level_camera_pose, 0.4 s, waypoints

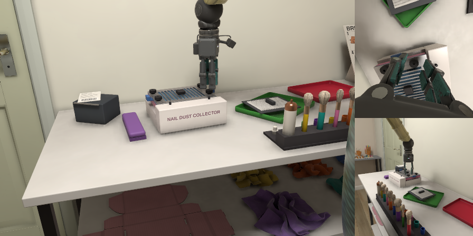R 96 263 991, 0 100 1, -26 1 -97, 42. Base. Camera 387, -2 37 93, 100 4 0
R524566498500600501474501403042 B500500500

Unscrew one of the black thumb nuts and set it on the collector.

R524571498500600501474501403033
